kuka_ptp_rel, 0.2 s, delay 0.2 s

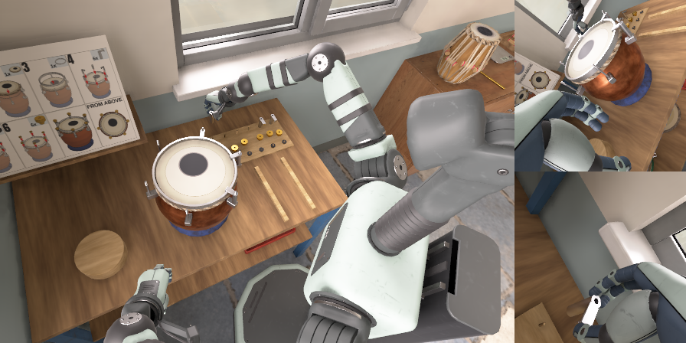R joints 126 27 14 86 25 1 -11, 617 -356 193, 0 0 -100, 93 -37 0, 30, tips 12 17 104, 20 61 106, 5 59 105, -8 35 48. L joints 149 73 51 123 57 -29 -88, 397 242 322, -3 -1 -100, -51 86 0, 43, tips 13 -12 105, 20 -67 105, 5 -67 105, -8 -34 55. Torso joints 716. Base. Camera 246 316 1012, 13 -54 -83, -90 -42 13

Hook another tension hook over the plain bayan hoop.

R: PTP_REL {A1 6.31, A2 0.93, A3 -1.57, A4 -1.11, A5 -4.85, A6 -10.21, A7 -11.01}
R: GRIP(15.2)
R: SET_ring({ring_x 0.0, ring_y 1.0, ring_z -0.7})
L: PTP_REL {A1 -0.07, A2 -0.06, A3 -0.02, A4 -0.09, A5 -0.05, A6 -0.01, A7 -0.04}
L: GRIP(43.1)
